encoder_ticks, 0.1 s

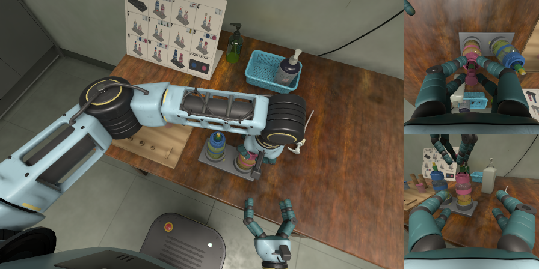R joints -61 52 -12 135 66 34 44, 325 -193 131, 94 33 -7, 33 -94 0, 82, tips 19 -49 131, 19 49 131, -19 49 131, -19 -49 131. L joints 83 -5 -82 78 75 -96 -9, 434 -113 200, 11 0 -99, 2 100 0, 14, tips 19 16 131, 19 -15 131, -19 -16 131, -19 16 131. Torso joints 677. Base. Camera 211 -41 711, 39 14 -91, 36 -93 1
1356,2639,1913,3586,2800,2438,2548,82,19,-49,131,19,49,131,-19,49,131,-19,-49,131,2992,1993,1116,2940,2901,959,1940,14,19,16,131,19,-15,131,-19,-16,131,-19,16,131,677,0,0,2048

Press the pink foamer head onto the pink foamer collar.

1357,2639,1912,3586,2800,2438,2547,82,19,-50,131,19,50,131,-19,50,131,-19,-49,131,2989,1999,1104,2963,2880,970,1958,14,19,15,130,19,-15,131,-19,0,125,-19,1,125,677,0,0,2048
